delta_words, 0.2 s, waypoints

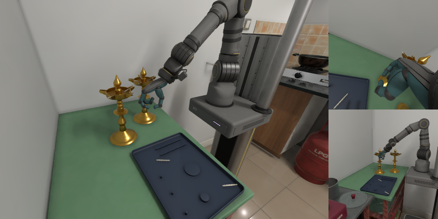R -37 259 473, 2 98 -20, -100 1 -6, 5, tips 15 26 90, 15 53 91, 6 36 62. Base. Camera 467, 2 48 88, 100 -4 0

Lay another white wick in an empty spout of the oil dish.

R right 12 down 16 near 10 tipaway 1 cw 13 open 1t500500500i500500500m500500499 B500500500
